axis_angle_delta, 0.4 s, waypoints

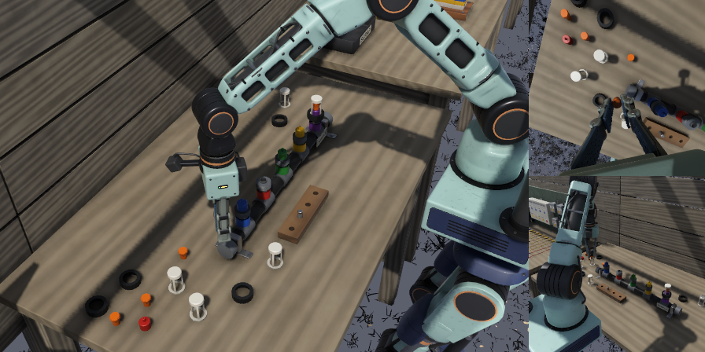R 433 394 138, 1 1 -100, 71 -71 0, 19. Base. Camera -97 1059 1004, 41 -64 -65, -85 -53 -1

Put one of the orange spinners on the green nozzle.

position: 1.5 -10.6 5.0; rotation: -0.62 0.77 -0.14 0.3; gripper: 1.7
base: 0.0 0.0 0.0
